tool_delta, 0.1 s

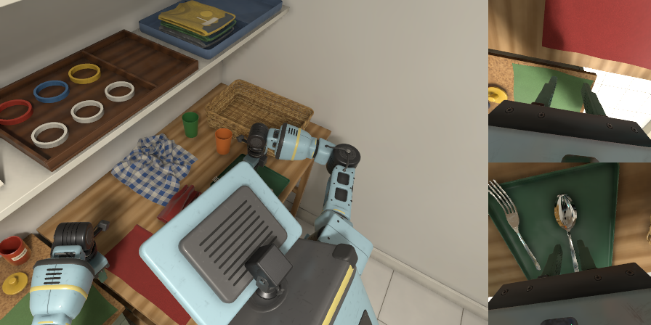R 107 1017 867, 0 100 1, 53 -1 85, 30. L -363 953 407, -1 100 0, 83 1 -56, 48. Base. Camera 1867, 5 74 67, 100 -7 0

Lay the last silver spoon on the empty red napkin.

R497505503500499505500 L499497500499500500500 B500500500
